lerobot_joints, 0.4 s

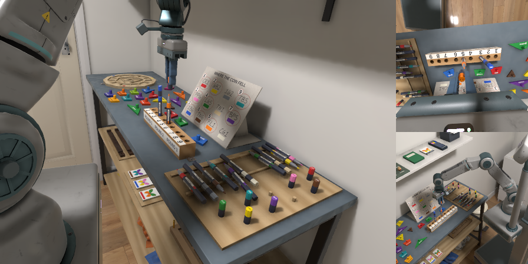R joints -50 34 7 83 -4 63 47, 391 467 196, 0 0 -100, -18 98 0, 13. Torso joints 518. Base. Camera 202 -280 391, 33 84 -43, 94 -33 7
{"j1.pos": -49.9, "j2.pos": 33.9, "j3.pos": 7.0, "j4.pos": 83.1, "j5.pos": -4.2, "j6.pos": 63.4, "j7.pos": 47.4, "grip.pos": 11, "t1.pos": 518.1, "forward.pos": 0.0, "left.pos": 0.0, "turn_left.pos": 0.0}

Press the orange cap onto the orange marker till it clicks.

{"j1.pos": -50.5, "j2.pos": 34.6, "j3.pos": 7.1, "j4.pos": 82.7, "j5.pos": -4.3, "j6.pos": 62.9, "j7.pos": 47.9, "grip.pos": 0, "t1.pos": 518.1, "forward.pos": -0.1, "left.pos": 0.0, "turn_left.pos": 0.0}
